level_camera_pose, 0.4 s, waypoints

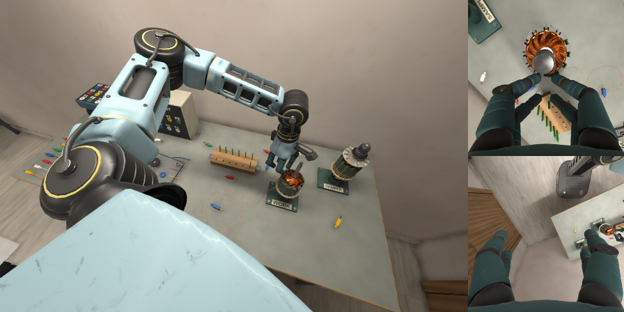R 435 59 -170, 0 100 0, -74 0 67, 112, tips 19 -66 131, 19 66 131, -19 66 131, -19 -66 131. L 155 480 309, 8 99 -6, -74 1 -67, 14, tips 19 15 131, 19 -15 131, -19 -14 131, -19 15 131. Base. Head 42 54. Camera 648, 0 81 59, 100 0 0
R609515208500600500426500567112t500500500i500500500m500500500r500500500 L539620327508599494426501433014t500500500i500500500m500500500r500500500 B500500500 E500500

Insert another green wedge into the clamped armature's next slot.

L536617329508599494430501429014i500499500 E499500
